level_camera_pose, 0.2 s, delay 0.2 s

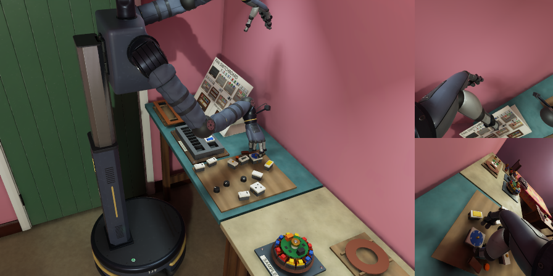R 260 984 1319, 0 100 0, 39 0 -92, 53, tips 16 13 124, 24 81 125, 6 81 126, -10 40 66, -22 39 60. L 237 482 1551, 0 100 0, -91 0 -41, 96, tips 15 12 123, 21 -106 124, 4 -106 125, -13 -107 122, -28 -104 102. Base. Camera 1853, 2 57 82, 100 -3 0
R565746580500600500539500408053t500500500i500500500m500500500r500500500l500500500 L559620638500600500409500459096t500500500i500500500m500500500r500500500l500500500 B500500500

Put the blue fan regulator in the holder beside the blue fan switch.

Rr500500499
